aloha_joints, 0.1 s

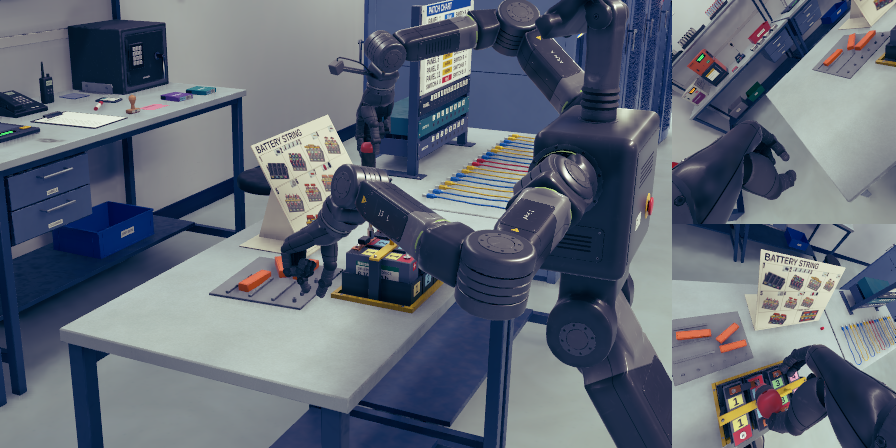R joints 131 25 -123 88 109 -84 102, 495 -149 310, -20 24 -95, 61 -73 -31, 60, tips 15 9 124, 24 84 125, 6 84 125, -10 40 66, -21 39 59. L joints 134 96 -127 128 76 -65 26, 366 371 201, 0 0 -100, -99 17 0, 6, tips 16 -32 124, 16 -62 126, 6 -43 74, -10 -40 66, -22 -39 59. Torso joints 373. Base. Camera -306 1658 792, 42 -85 -31, -90 -44 0
[2.344, 1.681, -2.211, 2.235, 1.320, -1.130, 0.457, 0.06, 0.016, -0.032, 0.124, 0.016, -0.062, 0.126, 0.006, -0.043, 0.074, -0.010, -0.040, 0.066, -0.022, -0.039, 0.059, 2.289, 0.434, -2.153, 1.539, 1.894, -1.460, 1.773, 0.63, 0.015, 0.009, 0.124, 0.024, 0.084, 0.125, 0.006, 0.084, 0.125, -0.010, 0.040, 0.066, -0.021, 0.039, 0.059, 0.373, 0.000, 0.000, 0.000]

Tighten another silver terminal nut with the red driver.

[2.344, 1.681, -2.211, 2.235, 1.320, -1.130, 0.457, 0.06, 0.015, -0.032, 0.124, 0.016, -0.062, 0.126, 0.006, -0.043, 0.074, -0.010, -0.040, 0.066, -0.021, -0.039, 0.059, 2.282, 0.401, -2.136, 1.533, 1.903, -1.466, 1.801, 0.63, 0.015, 0.009, 0.124, 0.024, 0.084, 0.126, 0.006, 0.084, 0.125, -0.010, 0.040, 0.066, -0.021, 0.038, 0.059, 0.373, 0.000, 0.000, 0.000]
